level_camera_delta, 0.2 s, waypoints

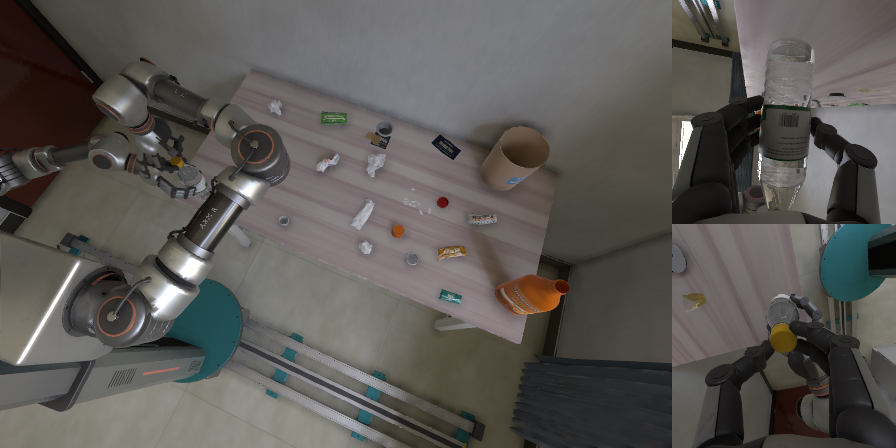R -459 786 478, -1 100 0, -58 0 -82, 21, tips 0 -20 144, 23 15 146, 0 19 146, -23 78 145. L -458 919 473, 87 48 -12, 14 0 99, 49, tips 0 36 144, 23 -29 146, 0 -31 146, -23 -29 146. Base. Camera 1005, -1 94 34, 100 1 0

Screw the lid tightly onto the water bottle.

R501499501500533500485t500529485i500477489m500477490r500500500 L500500500500500500485t500471491i500515496m500513497r500514497 B500500500
